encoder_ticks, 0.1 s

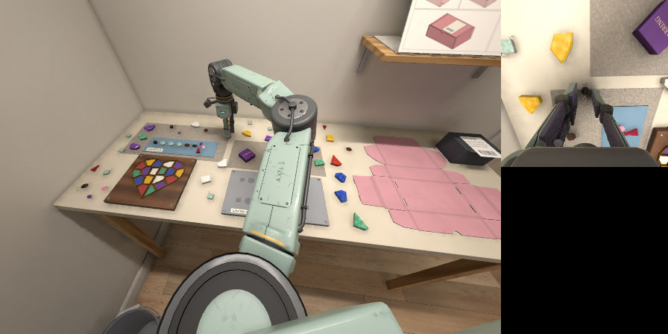R joints 35 104 -100 63 -73 88 -44, 871 -43 817, 0 0 -100, -94 34 0, 25. Torso joints 564. Base. Head -11 49. Camera 233 -15 1291, 65 -13 -75, -20 -98 0
2447,3237,909,2767,1221,3045,1553,25,564,0,0,2048,1919,2600

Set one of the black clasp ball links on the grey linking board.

2454,3227,903,2781,1214,3031,1562,25,564,0,0,2048,1920,2600
